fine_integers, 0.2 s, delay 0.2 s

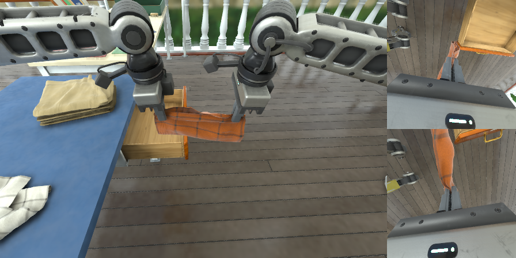R 447 -94 997, 18 6 -98, 98 5 18, 3. L 447 96 996, 17 -6 -98, 98 6 17, 4. Base. Head 2 45. Camera 120 3 1273, 71 3 -71, 4 -100 0
44721,-9420,99659,20969,22097,2570,285,44742,9643,99566,20432,21562,1054,384,0,0,0,358,7870

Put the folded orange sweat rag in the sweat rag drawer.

44771,-9436,99641,20985,22085,2561,99,44767,9645,99572,20461,21547,1044,42,6043,0,4,354,7871
